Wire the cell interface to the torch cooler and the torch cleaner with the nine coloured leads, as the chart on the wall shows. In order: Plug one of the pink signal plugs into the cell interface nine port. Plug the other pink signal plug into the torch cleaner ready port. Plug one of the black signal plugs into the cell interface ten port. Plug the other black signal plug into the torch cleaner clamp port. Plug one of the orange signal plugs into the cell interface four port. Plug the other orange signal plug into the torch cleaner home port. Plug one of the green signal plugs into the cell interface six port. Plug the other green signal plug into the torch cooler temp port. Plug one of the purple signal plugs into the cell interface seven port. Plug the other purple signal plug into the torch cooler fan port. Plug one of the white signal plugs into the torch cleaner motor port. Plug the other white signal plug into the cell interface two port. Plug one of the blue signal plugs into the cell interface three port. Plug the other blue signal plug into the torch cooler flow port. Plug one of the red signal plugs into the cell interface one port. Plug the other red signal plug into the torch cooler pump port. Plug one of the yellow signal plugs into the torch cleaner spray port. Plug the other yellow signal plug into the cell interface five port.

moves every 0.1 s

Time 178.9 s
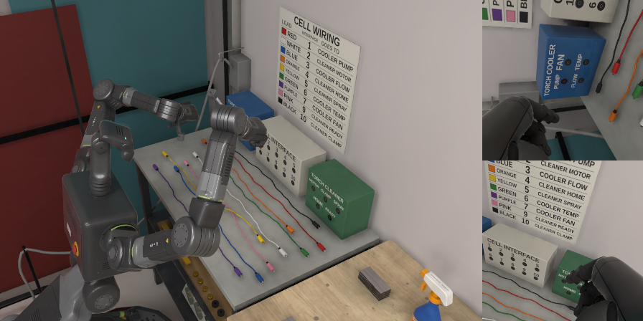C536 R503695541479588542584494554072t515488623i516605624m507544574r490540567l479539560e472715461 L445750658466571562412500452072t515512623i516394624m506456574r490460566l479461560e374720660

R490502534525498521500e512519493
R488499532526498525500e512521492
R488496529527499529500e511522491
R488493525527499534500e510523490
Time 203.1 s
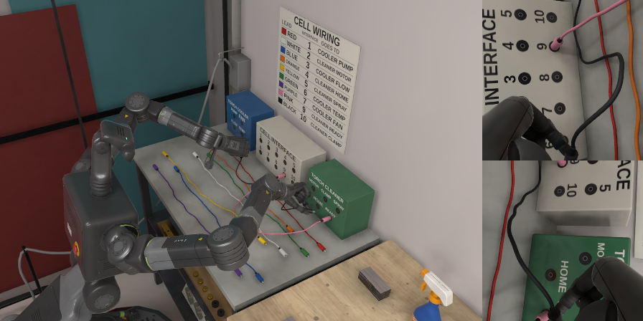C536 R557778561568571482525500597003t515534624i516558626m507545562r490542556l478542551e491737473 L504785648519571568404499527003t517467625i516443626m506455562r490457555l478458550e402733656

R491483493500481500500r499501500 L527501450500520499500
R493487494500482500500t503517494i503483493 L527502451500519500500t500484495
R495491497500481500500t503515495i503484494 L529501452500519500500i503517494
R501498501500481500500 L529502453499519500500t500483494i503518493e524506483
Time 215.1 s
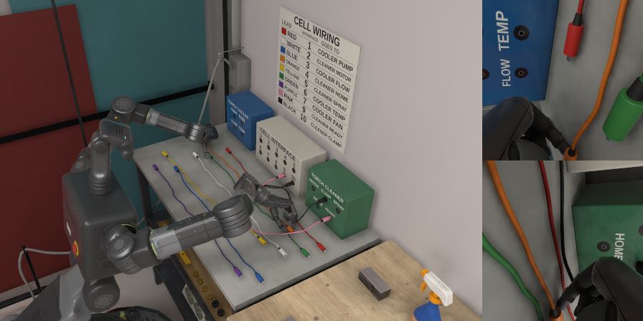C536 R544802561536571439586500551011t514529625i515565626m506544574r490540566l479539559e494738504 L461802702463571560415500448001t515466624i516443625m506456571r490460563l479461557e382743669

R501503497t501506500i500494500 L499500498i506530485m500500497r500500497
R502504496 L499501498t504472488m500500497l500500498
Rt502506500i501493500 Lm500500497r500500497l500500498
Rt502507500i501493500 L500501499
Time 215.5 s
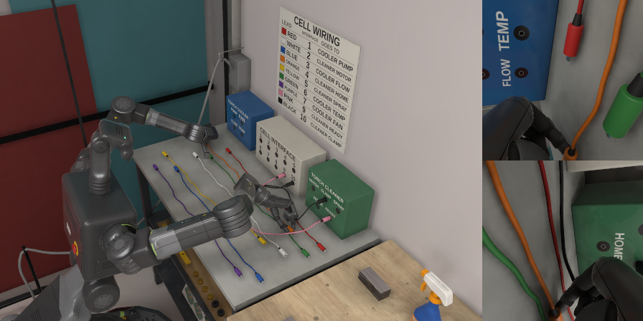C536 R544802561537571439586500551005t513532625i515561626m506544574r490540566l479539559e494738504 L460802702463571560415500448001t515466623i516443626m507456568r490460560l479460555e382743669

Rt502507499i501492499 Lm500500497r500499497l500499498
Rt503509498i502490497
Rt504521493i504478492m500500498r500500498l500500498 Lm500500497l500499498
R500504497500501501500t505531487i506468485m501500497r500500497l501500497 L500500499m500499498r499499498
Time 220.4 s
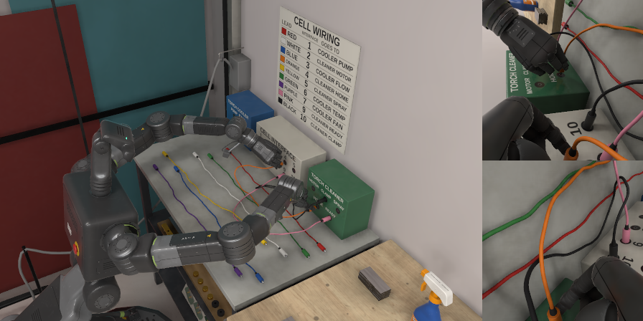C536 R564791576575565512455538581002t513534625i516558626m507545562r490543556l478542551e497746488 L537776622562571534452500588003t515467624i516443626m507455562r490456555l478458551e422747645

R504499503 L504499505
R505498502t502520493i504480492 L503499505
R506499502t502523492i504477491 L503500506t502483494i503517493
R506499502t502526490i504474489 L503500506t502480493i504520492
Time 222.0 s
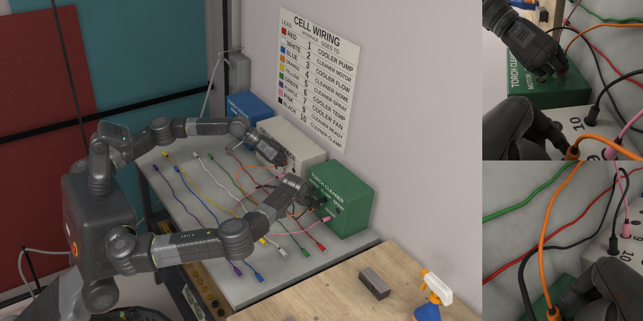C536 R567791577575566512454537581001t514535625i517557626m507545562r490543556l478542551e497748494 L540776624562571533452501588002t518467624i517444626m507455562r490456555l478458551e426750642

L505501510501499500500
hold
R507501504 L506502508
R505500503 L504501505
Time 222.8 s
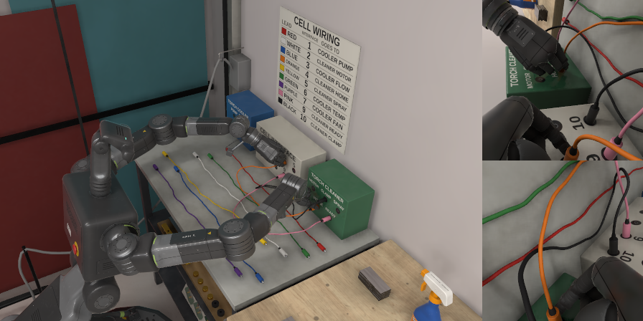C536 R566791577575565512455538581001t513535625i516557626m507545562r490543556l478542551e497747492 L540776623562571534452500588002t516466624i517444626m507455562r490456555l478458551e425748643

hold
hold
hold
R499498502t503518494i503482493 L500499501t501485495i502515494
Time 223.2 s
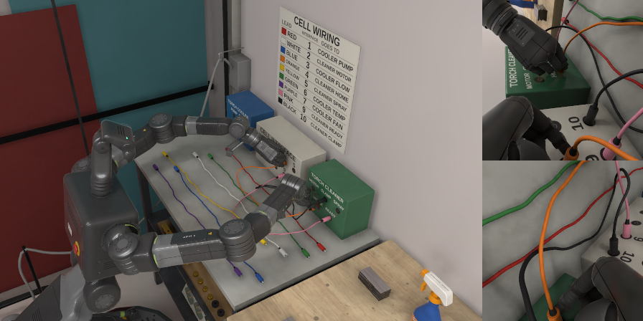C536 R566791577575565512455538581001t513535625i516557626m507545562r490543556l478542551e497746491 L540776623562571534452500588002t515466624i516444626m507455562r490456555l478458551e424748644

R501498503t501500500i500499500 L502499502t501500500i500501500
R502498503t500499500i500501500 Lt500501500i500499500
R501499502t499499500i499502500 Lt500501500i500498500
R499499501t499499499i500502499 L499499501t499501500i500498500
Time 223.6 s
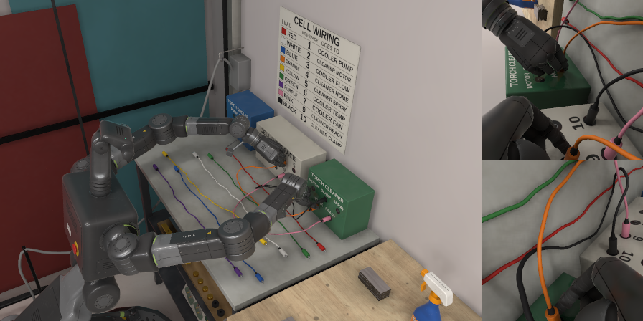C536 R566790577575565512455538581005t513532625i516559627m507545562r490543556l478542551e497747492 L540776623562571534452500588005t516469624i516442626m507455562r490456555l478458551e425748642

R497499499t499498499i499502499 L497499499t499502500i500498500
R494497497t501494499i499508499m500499504r500499504l500499503 L494497497t499508500i499490500m500501504r500502504l500502503
R490494495t502488499i499511499 L490495496500499499500t499510500i499489500l500501503
R485489492t502492500m500499508r500498507l501498506 L484490494500494499500t500506500m500501508r500502507l501502506
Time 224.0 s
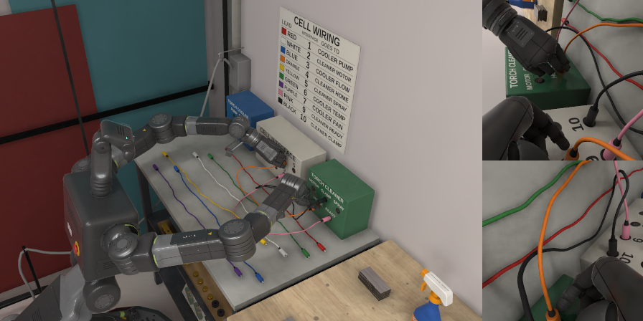C536 R565790577575565512455538581014t514526624i515566625m507544565r490542559l478541553e497746490 L539776623562571534451500587015t515475624i515433626m507456565r490458558l478459553e424747644

R481485489t501497500i500505500m500500505r500500504l500499503e496488483 L477488493500488500500t500501500r500501504l501501503
R478481487m500500504r500501503l500500503e494485480 L470488494500485500500e479464507
R476478487501501500500m500500502r500500502l500500502 L465490498500483500500m500500502r500500502l500500502e477464506
R476477488502507499500i500499500m500500502r500500502 L464491506499483500500m499500502r500500502e475468506
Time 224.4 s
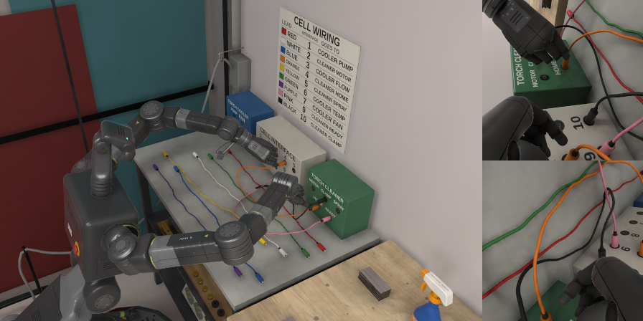C536 R558784572575565512455537581019t515523624i515571625m507544571r490542563l478540557e494741482 L529772621555570545437500578018t515477624i515429626m507457571r490459562l478460556e415735647

R475477489504515499500m500500502 L465493511499483500500r500500502e477476506
R476479489505520499500m500500502r500499501l501500501 L467497518499483501500m500500502r500500502l500500502
R477475490506521499500 L470495520500483500500m500500502
R477476488505521499500m500500502r500499501 L470497523500483500500
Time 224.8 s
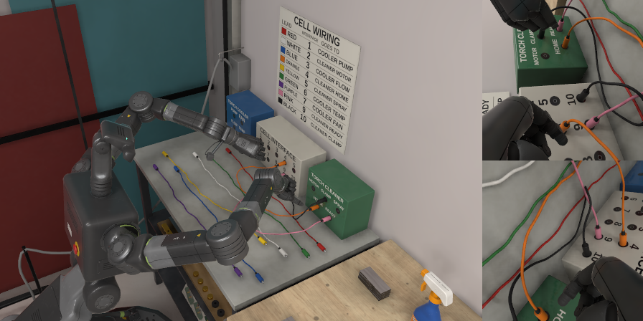C536 R550776568578563501471534590019t515523624i515570625m507544573r490541565l478540558e490733476 L518770626546570554423500564018t515477624i515429626m506457573r490459565l478460559e407727650

R479476486505521499500l500499501 L471497523500483500500r500501501l501501501
R481475484505521498500 L471498525500483500500
R485477481505521498500 L472498524500484500500e485493505
R491480477505521499500 L473498525500484501500e485492504
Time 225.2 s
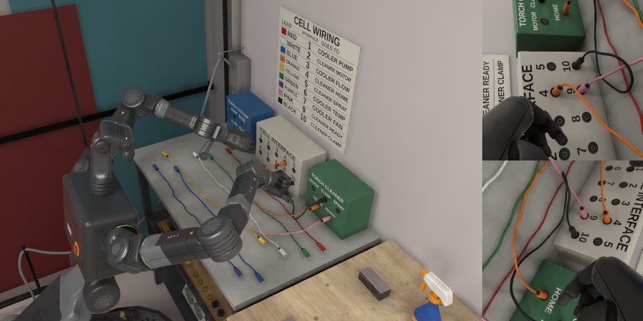C536 R542767561577562482501527596019t515523624i515570625m507544574r490540566l478539560e485726472 L505770637531570564410501543018t515477624i515429626m506457574r490460566l479461560e400725653

R497483474505521499500 L473497526500483500500e485493504
R505488471506521499500 L473499526500483500500e486495504
R511492471505521498500 L473500526500483500500
R515497471505521498500 L474500526500483501500
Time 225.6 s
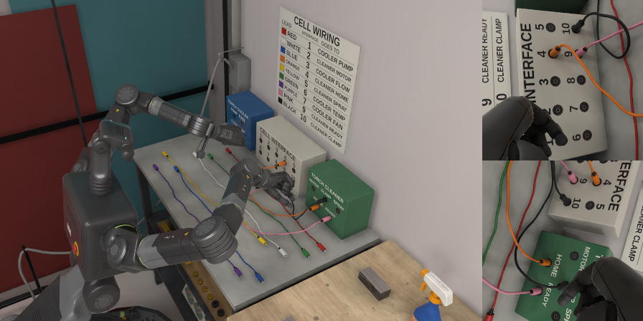C536 R543762550570563467528519594019t515523624i515570625m507544574r490540566l478539560e483724468 L495769647517571569403501523018t515477624i515429626m506457574r490460566l479461560e394722655

R516501473505521498500 L474501525500483501500
R516509474505521499500 L473502525500483500500
R514515477505521499500e507512500 L472504525500483500500
R510522483505521498500 L473507524500483500500
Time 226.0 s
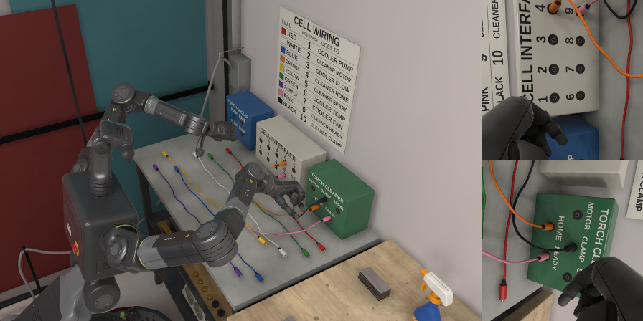C536 R549765539560564453553512584019t515523624i515570625m507544574r490540566l478539560e484726467 L485770657501571571400501501018t515477624i515429626m506457574r490460566l479461560e389723657

R507528489505521498500 L473511523500483501500e494501503
R504531494505520498500 L475517519501484500500e498502502
R503532497505520498500 L477523515501484500500e502504502
R503533497505521498500 L481529511500484500500e509509502
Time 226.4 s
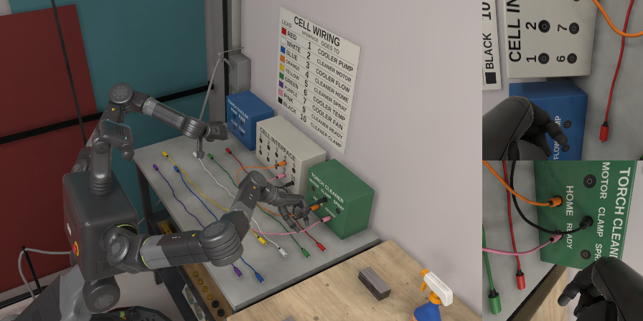C536 R550775536549567444571506570019t515523624i515570625m507544574r490540566l478539560e487729472 L476775665488571570402501482018t515477624i515429626m506457574r490460566l479461560e388724659

R504533497505520498500 L485532510500483500500e514509500
R505532496505518499500 L489535509500483500500e520515500
R506531496504514499500 L491534508500484500500e521523503
R505526496502508499500 L494527507500486500500e516523505
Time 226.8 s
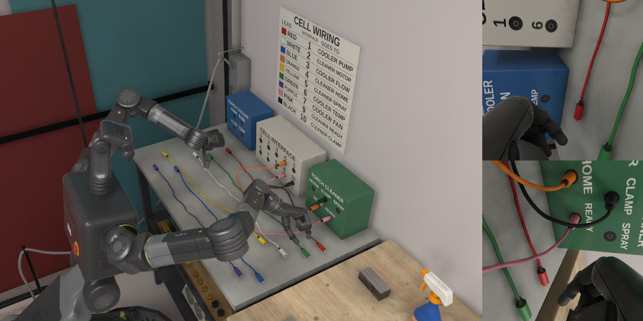C536 R552788534535570438587501550019t515523624i515570625m507544574r490540566l478539560e491734479 L470788669473571565408501461018t515477624i515429626m506457574r490460566l479461560e393729659

R503519497 L495519505500489500500
R501509498 L497510502500493500500
hold
hold
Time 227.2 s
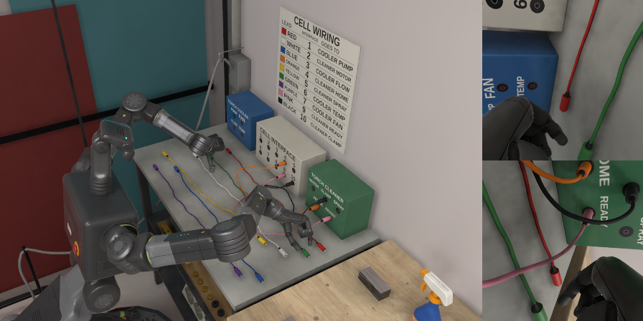C536 R553795533533570437589500546019t515523624i515570625m507544574r490540566l478539560e492736480 L469795670464571561414500449018t515477624i515429626m506457574r490460566l479461560e397733660

hold
hold
R501507498t500504500i500496500e503509498 L499507503t500495500i500507499
R503515497e506518498 L499514505
R504518496t500504500i500495500e506518498 L499517506i500507500
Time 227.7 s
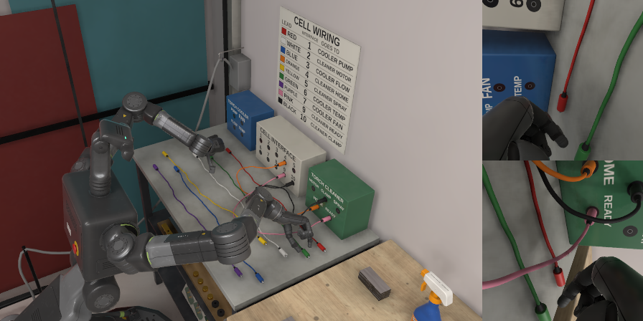C536 R554798533533570437589500546015t515526624i515568625m507544574r490540566l478539560e493739480 L469798671464571561414500449013t515473624i515434625m506457574r490460566l479461560e397734660

R503514497t500504500i500495500e503513500 L500514504500499501500t500496500i500505500
R501507499501500500500t500504500i500495500 L500507502t500496500i500504500
R499504500t500504500i500495500 L499504500t500496500i501506500
Rt500504500i500495500 Lt500496500
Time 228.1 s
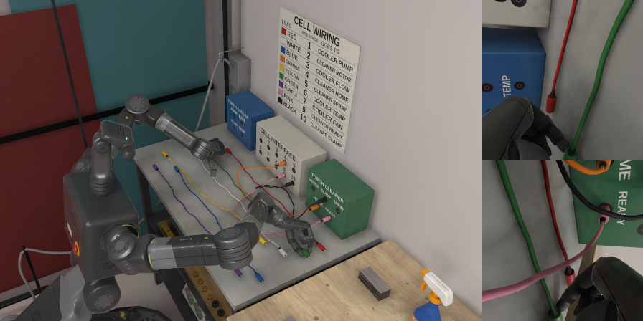C536 R555802532533571437589499546008t515530624i515563626m507544574r490540566l478539560e494742479 L469802672463571561414500448005t515469624i516439626m506457574r490460566l479461560e398737660

Ri501494500 Lt500496500i501505500
Rt500504500i501493499 Lt500499500i500503499
Rt500504500i501492499 Lt501489496i502514495m500500499r500500499l500499499
Rt500502500i501491499 Lt502478491i504524489m500500497r500500497l500500497
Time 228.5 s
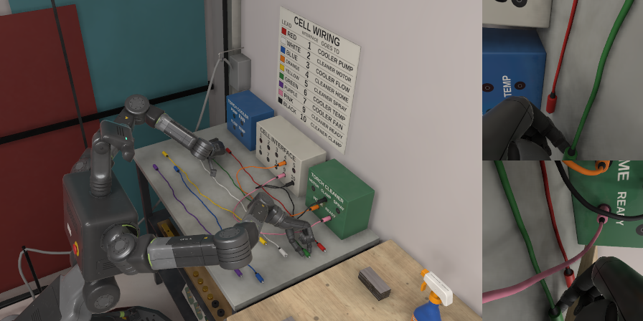C536 R555801533533571437589499546004t515534624i515561626m507544574r490540566l478539560e494743479 L469802672463570561414500448003t515467624i516441626m506457574r490460566l479461560e399737660

R498501499t501505498i502490497m500500499 L498500500t504470486i506531484l501500497
R498495499t502517494i504480492m500500497r500500498l501501498 L498495499m500500497r500500497l501500497
R498487500500499501500t504528488i506471485r500500497 L499490499500501500500t504472488m500500497r500500497l501499497
R496474504501494501500t504531486i506470484m500500497l501501497 L499484499500506500500t503476490i504527487m500500497r500500497
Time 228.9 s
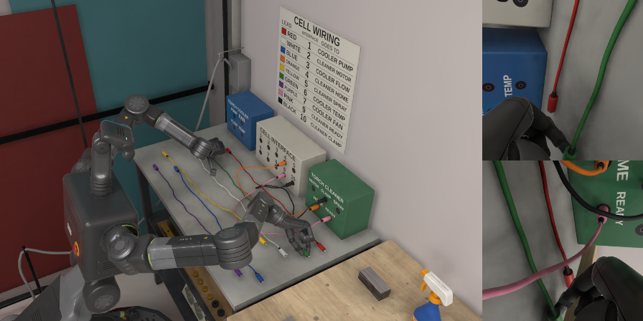C536 R555800533533571437589500546002t515534624i517557626m507544572r490541564l479540558e494742479 L469800672463570561414500449001t515465623i517442625m506457570r490460562l479461556e398736660

R493463510502488500500t503524490i503478490m500500497r500500497 L498481500500512500500t503483494i503520492m500500497r500500497l500500498
R489455518503484499500t502515495i502486495m500500497r500500497l501500498e492482489 L497482500500516500500t502488496i502514495m500500497r500500497l500500498e477492506
R486453527503484499500t502514495i502487495m500500497l500500498 L498483501500517500500m500500497l500500498e476494507
R483455537503484499500i502486495m500500497r500500497l500500498 L500484502500517500500t502488496m500500497r500499498l500499498e475495507
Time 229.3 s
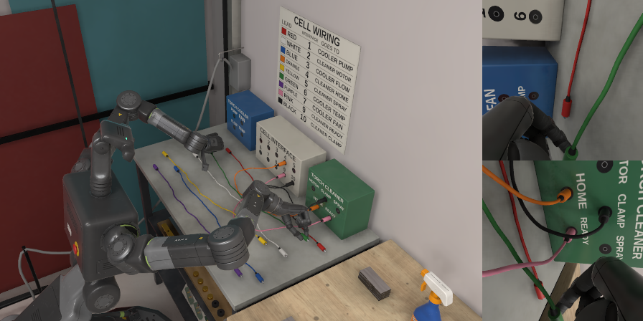C536 R553787537542572445581498559002t515534624i516558626m507544569r490540561l479540556e491736475 L469795672473570566407500462002t515466624i518442626m506457567r490460559l479460554e390733663

R480464543503483500500m500500497l500500498 L501484503500517500500m500500497r500499498e476498507
R478473548503483499500 L502485504500516500500e476500507
R476480550503483499500m500500497r500501497l500501498 L502484504500516499500e476500506
R474487552503484499500 L504487506499517499500m500499499r499499499l500499499
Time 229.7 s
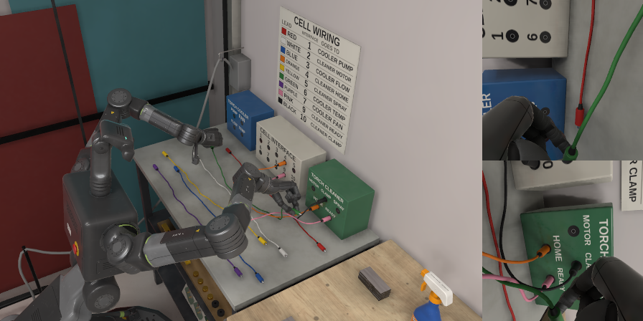C536 R546775555553573458566495575002t515534624i516558626m507544566r490540559l479540553e490731480 L471789674488570570401500483002t515466624i517442626m506456564r490459557l479459552e381733665

R473490552503484499500 L505488508500517500500
R473494552503483499500t503514496m500501498r500501499l500501499e501496526 L506491510500517500500t503486496i502516494m500499499r500498499
R473495552503483499500 L507493510500516500500t503483494i502519492
R473497551504483500500 L507496511499516499500t502487496i501514495r500498499
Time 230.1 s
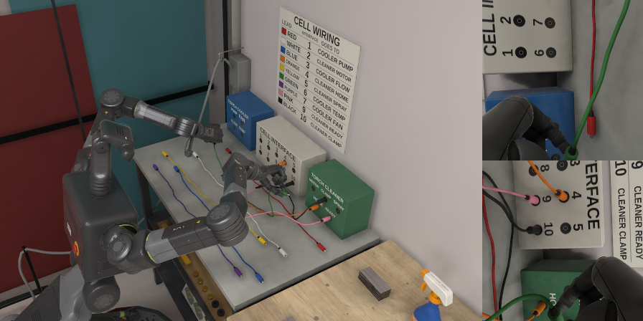C536 R536771578563574475546491588003t515534624i516558626m507545563r490542556l478542551e491729490 L474785677505570571400500508002t516467624i516442625m506455563r490458556l478458551e373734668

R473499551504484500500r500501499 L507498511499516500500
R474500551504484499500t503516495i502484494e500503529 L507500512500517500500t502485495i503515494e488516507
R474500551503483499500t503514496i502486495e499502531 L507500512500517500500t501487496i502514495e490516506
R474501551503483499500e498504531 L506502513500517500500t501483494i503517493e492513505
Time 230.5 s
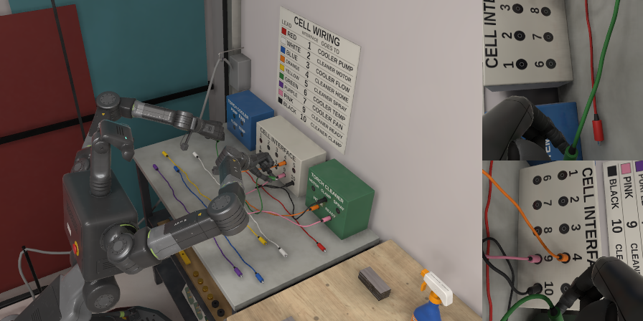C536 R528771597566574490529487595003t515534624i516558626m507545563r490543556l478542551e491730501 L477785681518571568404499527003t516467624i516442625m506455563r490457556l478458551e369739670

R474501552504483499500t503514495e498507532 L507501512500517499500t502480493i504519492e495505502
R475504551504483499500t503517494i502483493e498509533 L508502511500517499500t502477491i504522490e498504501
R476504551504483499500t504520492i503480491 L509502511500517499500t502479492i503521491e501507502
R477506551503483499500t504523491i504477490 L508503511500516500500t501487496i498514495
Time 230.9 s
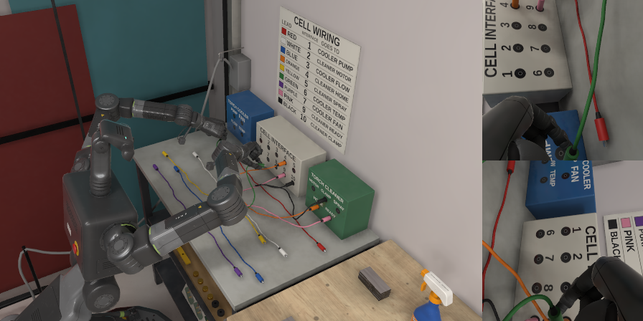C536 R517773620567573510504483598002t515534624i516558626m507545563r490543556l478542551e490732513 L481787687535571561413500550002t516466624i518442626m506455563r490457556l478458551e367741671

R477507552504483499500t504526489i505475488 L509503511501517500500
R479512551504483499500t504529487i505472486 L509504510501517500500
R481516550504483499500t504530486i506471486e492520536 L509505509500517500500
R488525548503483499500 L510505508500517500500
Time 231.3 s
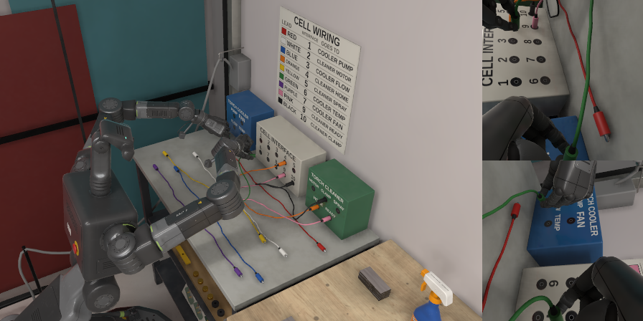C536 R510776639565572525485480597002t515535624i516558625m507545562r490543556l478542551e488739527 L485788690546571554424500565002t516466624i516442626m506455562r490457556l478458551e370748672

R494531543503484499500 L510503508500517500500
R502530533503485500500 L510502507501515500500
R508522524503486500500 L510501506501514499500
R512514517503488499500 L509501506501513499500
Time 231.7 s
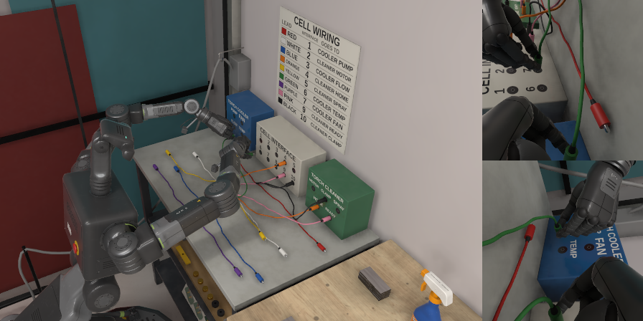C536 R509788657557571542463477590001t515535624i516558626m507545562r490543556l478542551e485749537 L490790694557571542441500580002t516466624i516442626m506455562r490457556l478458551e376755672

R513508512503489499500 L510501506500511500500
R511505508503491499500 L510501506500509500500
hold
hold
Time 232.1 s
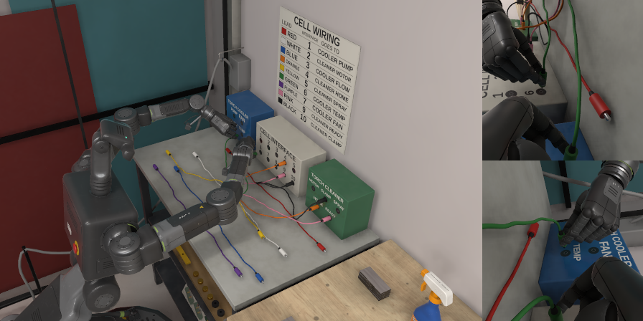C536 R514791661553569550453474585001t515535624i516558626m507545562r490543556l478542551e485759540 L494791696562571534451500587002t516466624i516442626m506455562r490457556l478458551e384758671

Rt505527488i506471486
Rt503519493i504479492r499501499l500500499
Rt502512496i502486495
R500500498r500501500
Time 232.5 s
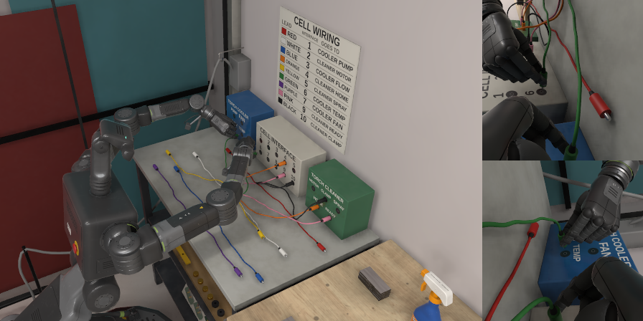C536 R513791661553568550453474584002t516535624i518559626m507545562r490543555l478542551e485759540 L494791696562570535451500587002t516466624i516442626m506455562r490457556l478458551e384758671

Rt503513496i500485494
L501498497t500487496i503515494
hold
R499498498500499500500
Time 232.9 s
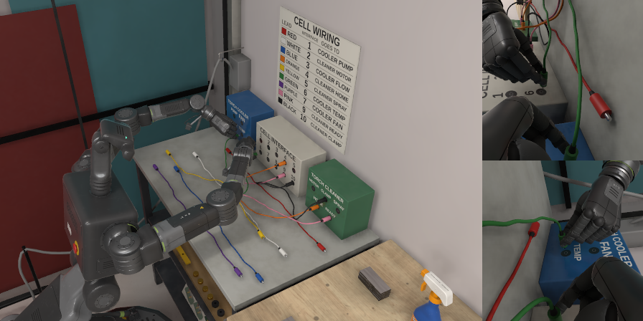C536 R514791661553568550453474584003t516533624i517558626m507545562r490544556l478542550e485759540 L494791696562571535451500587002t516466624i516442626m506455562r490457556l478458551e384758671

Rt502515495i501487495
hold
hold
hold
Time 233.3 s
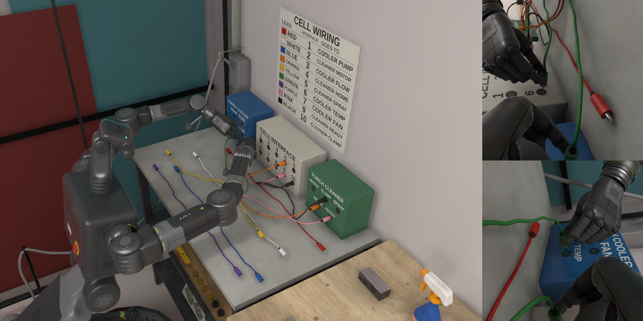C536 R514791661552569551452474584003t516534624i516558625m507545562r490544556l478542550e485760540 L494791696562571535451500587003t516467624i517442626m506455563r490457556l478458551e384758671

hold
hold
hold
hold
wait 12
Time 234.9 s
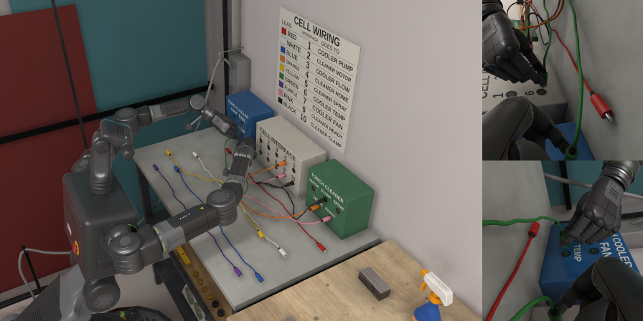C536 R514791661552569551452474584003t516534624i516558625m507545562r490544556l478542550e485760540 L494791696562571535451500587003t516467624i517443625m506455563r490457556l478458551e384758671

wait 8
Rt501515495i502487496
hold
hold
hold
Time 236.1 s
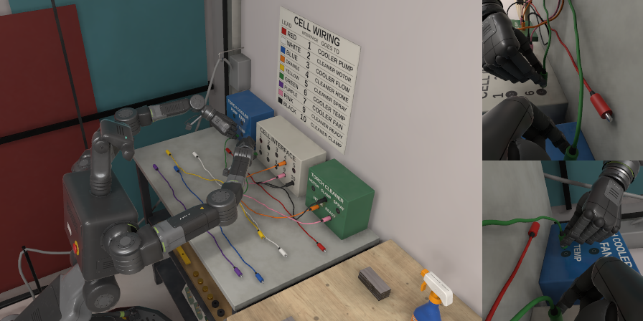C536 R514791661552569551452474584003t515534624i516559626m507545562r490544556l478542550e485760540 L494791696562571535451500587003t516467624i517443625m506455563r490457556l478458551e384758671

hold
R502497499501501498500 L502498499500502500500
R504497501502502497500 L505497501500504501500
R506497502 L507498502
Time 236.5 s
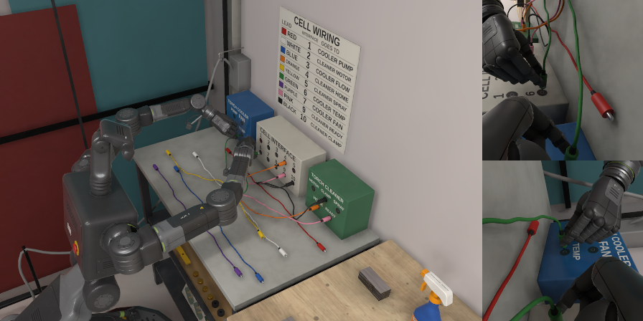C536 R515791661554567551453474584003t515534624i516559626m507545562r490544556l478542550e485760541 L495791696562571533453500588003t516467624i517443625m506455563r490457556l478458551e386758670

R506499501501501499500 L506499502
R505499500 L504499502
R505498499 L504498502
R506499499t502517494i503483494 L504499503t500483494i502516494
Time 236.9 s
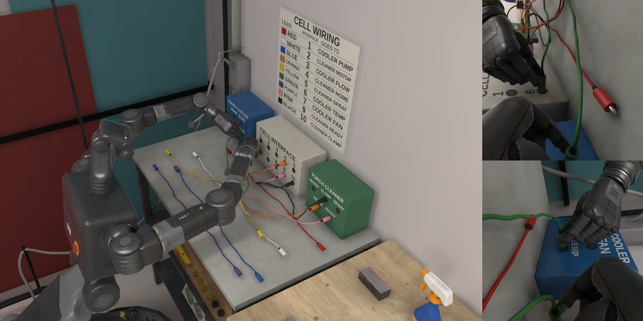C536 R516790662555566551453474584002t516534624i516559626m507545562r490544556l478542550e484761542 L497791697562571532454500589002t516467624i517443625m506455563r490457556l478458551e390758669

R507500499t502520492i504480492 L504499503t500480493i502519492
Rt502523491i504477490 Lt500477491i503522490
Rt502525489i504474488 L503499502t501475489i505525488
Rt502528488i502471486 Lt502473488i506528486
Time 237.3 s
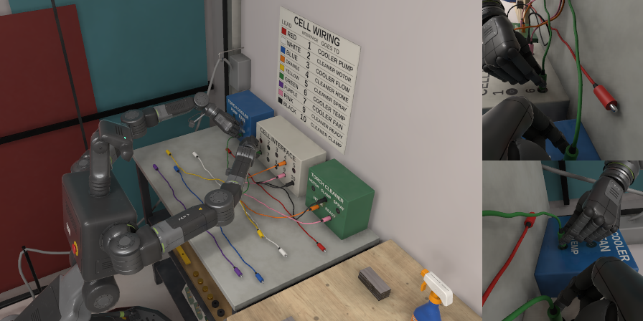C536 R517790662555566551453474584001t516535624i519558626m507545562r490544556l478542550e483762543 L497791697562571532454500589002t516466624i517442625m506455563r490457556l478458551e392759668

Rt504529487i503470485 Lt502472487i505529485
hold
hold
hold
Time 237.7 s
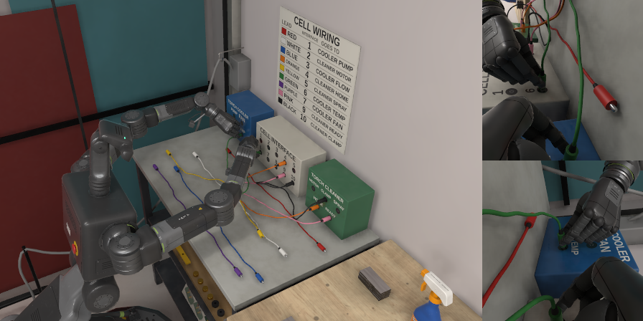C536 R517791662555566551453474584001t515535624i516558626m507545562r490544556l478542550e483763543 L497791697562571532454500589001t517465623i516442625m506455563r490457556l478458551e392759668

R505500499 L502499502
R506501499 L503499503
R509501500 L505499505
R511501501 L507500507
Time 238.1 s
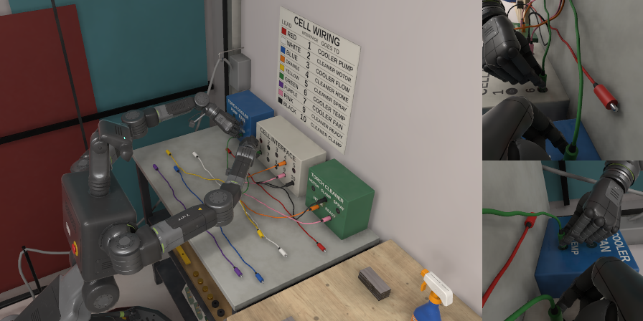C536 R517791662555566551453474584001t516535624i516558626m507545562r490544556l478542550e483763544 L498791697562572532455500589001t517465623i516442625m506455563r490457556l478458551e393759668

R513501501 L508500507t500473488i506530485
R514501501 L508500508
R514502500 L506501507
R511501498 L505500507t501473488
